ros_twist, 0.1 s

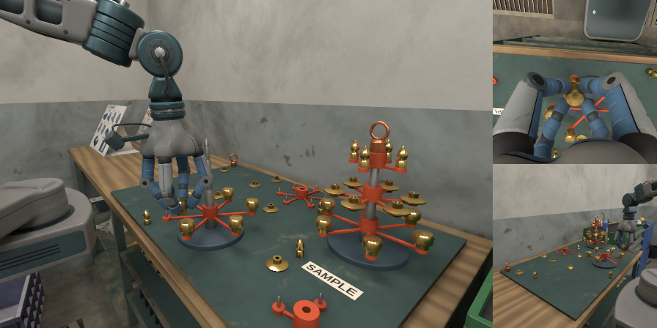R 286 -284 136, 3 -1 -100, 66 75 1, 26, tips 0 -21 156, 21 0 157, 0 24 157, -23 0 157. Base. Camera 87 -739 339, 61 75 -26, 78 -63 -1

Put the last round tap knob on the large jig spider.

twist: {linear: {x: 0.014, y: 0.225, z: -0.039}, angular: {x: -0.01, y: 0.14, z: 0.07}}
gripper: {position: 0.011}
thumb: {thumb_x: 0.000, thumb_y: 0.000, thumb_z: 0.000}
index: {index_x: 0.000, index_y: 0.000, index_z: 0.000}
middle: {middle_x: 0.000, middle_y: 0.000, middle_z: 0.000}
ring: {ring_x: 0.000, ring_y: 0.000, ring_z: 0.000}
cmd_vel: {linear: {x: 0.000, y: 0.000}, angular: {z: 0.00}}
